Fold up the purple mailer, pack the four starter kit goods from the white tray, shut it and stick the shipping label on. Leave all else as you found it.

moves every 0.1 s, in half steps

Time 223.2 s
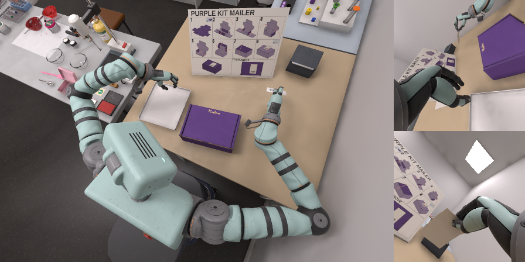C570 R555662343533553578521415549000t512536603i517544605m504545604e564659228 L446662359507600501403507477024t513479605i518442605m503442606e352645348

hold
R498486498e497510504 L496488497
R499474496502500500500e492520501 L497476495502500498500e499478494
R497464493e488516500 L497464495e500464490
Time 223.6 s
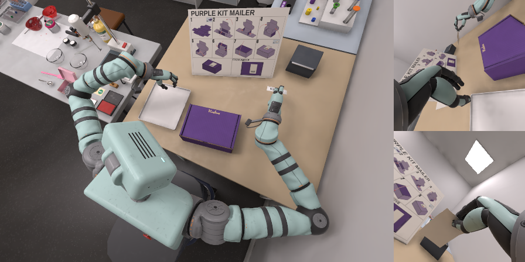C570 R555660343533553578521415548000t512536603i517544605m504545604e564660227 L446660359507600502403507477024t513479605i518442605m503442606e351643347

R497456493502500498500e484510501 L497456495e502458488
R498450498e481504505 L499452496e504454489
R498448498e479498506 L498448498e506452489
R498452498e479492506 L498452500e506456489
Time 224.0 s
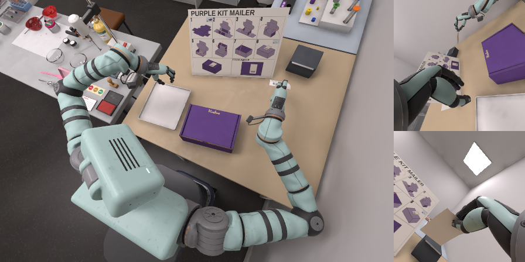C570 R555649342534551579520414547000t512536603i517544605m504545604e560660227 L446649358507600502403508477024t513479605i518442605m503442606e351632344

R498456500e479486504 L498458498e504458489
R498460500e479482504 L500458498e504458489
R498456498e479480504 L500454498e504456489
R500454498e481478505 L498456500e504456489
